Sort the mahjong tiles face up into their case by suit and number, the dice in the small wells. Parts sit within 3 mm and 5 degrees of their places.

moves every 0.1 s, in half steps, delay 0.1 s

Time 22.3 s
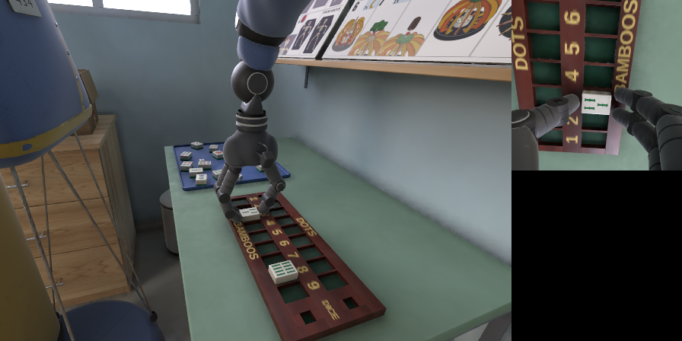C523 R498574373500600500406500466047t500464677i515534678m485534678e520443278

Ri500501500m500501500
hold
R496490502
R496476502
R499468510
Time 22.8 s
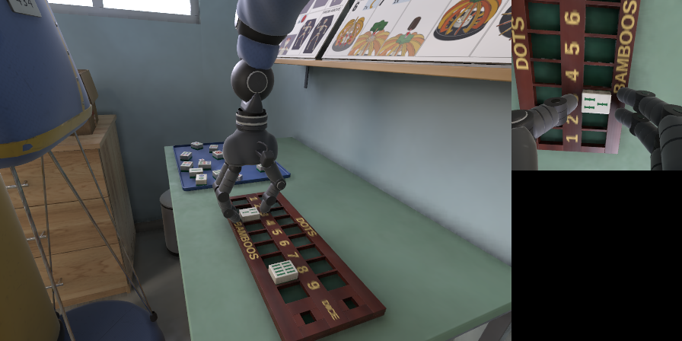C523 R498573373500600500406500466051t500463677i515536678m485536678e520443278

R501466522500498500500
R503470544e511476537
R508476569500496500500
R510484590
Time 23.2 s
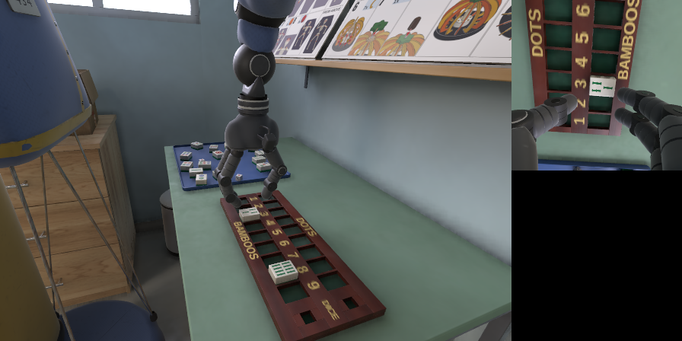C523 R499567379500600500406500465051t500463677i515536678m485536678e521438282

R513490604500496500500
R515494610500494500500e525500609
R514498613500494500500e522498607
R514496613502494499500e515500603
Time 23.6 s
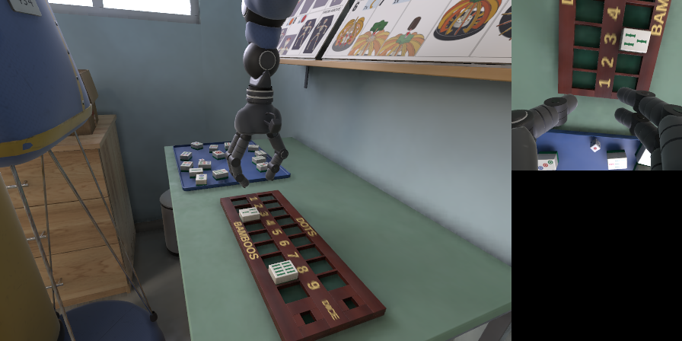C523 R503565404499600499408499461051t500463677i515536678m485536678e528436310

R514496613501494497500
R514496613501494497500
R514498613502496499500
R514504606502496499500e501512590
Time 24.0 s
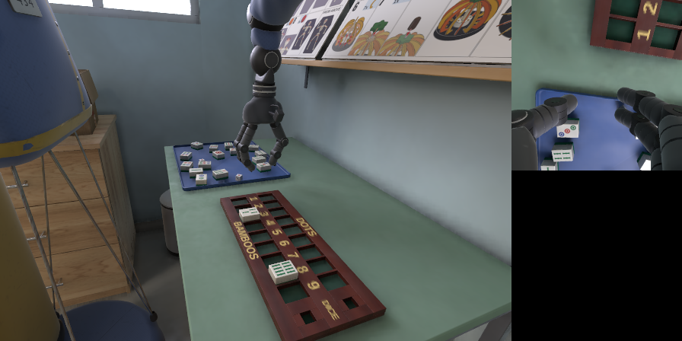C523 R506565425500600499409500458051t500463677i515536678m485536678e530436327

R511518592502496499500e498518585
R507524571502496499500
R504522545
R502512524
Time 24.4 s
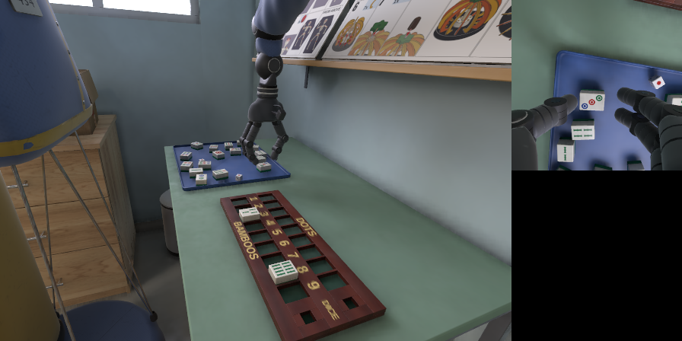C523 R509569443499600499411499455051t500463677i515536678m485536678e529439346

R499504510
hold
hold
hold
hold
